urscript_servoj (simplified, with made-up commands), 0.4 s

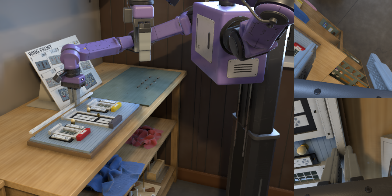R joints 66 24 112 56 31 106 -65, 633 -206 62, 0 0 -100, 86 -50 0, 12. L joints 165 62 40 114 -14 -121 81, 401 300 395, 0 0 -100, 0 100 0, 94. Torso joints 824. Base. Camera 513 1139 600, -14 -92 -37, -99 15 -1
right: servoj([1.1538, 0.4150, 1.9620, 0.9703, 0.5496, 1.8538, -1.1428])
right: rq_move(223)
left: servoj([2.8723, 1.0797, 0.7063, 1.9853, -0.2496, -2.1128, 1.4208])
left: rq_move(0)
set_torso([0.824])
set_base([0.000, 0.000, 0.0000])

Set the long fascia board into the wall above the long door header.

right: servoj([1.1450, 0.4017, 1.9630, 0.9476, 0.5507, 1.8343, -1.1414])
right: rq_move(255)
